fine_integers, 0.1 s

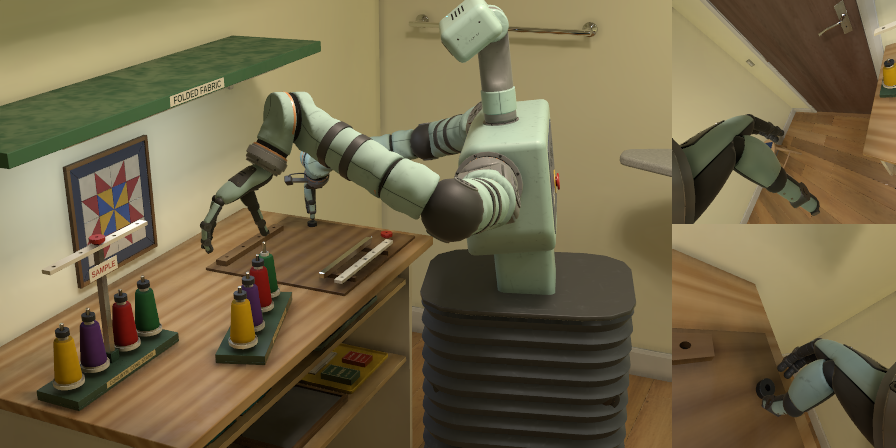R 560 -563 45, 0 0 -100, 32 -95 0, 36, tips 13 15 104, 18 64 105, 3 64 105. L 409 521 394, 0 0 -100, -71 -71 0, 81, tips 13 10 103, 18 -89 104, 3 -90 105. Base. Camera -64 1917 948, 21 -92 -34, -98 -21 -3
56024,-56256,4527,-30953,-5140,12,3606,1279,1524,10448,1786,6390,10503,328,6390,10513,40891,52143,39449,-29029,11998,-15,8060,1269,1032,10331,1782,-8904,10426,347,-8954,10525,0,0,0

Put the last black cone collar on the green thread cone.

56002,-56274,2158,-30967,-5179,-9,2714,1278,2000,10448,1786,6002,10503,327,5924,10513,40926,52145,39438,-29037,12000,-10,8060,1268,1032,10331,1784,-8904,10426,347,-8954,10525,-14,-1,2
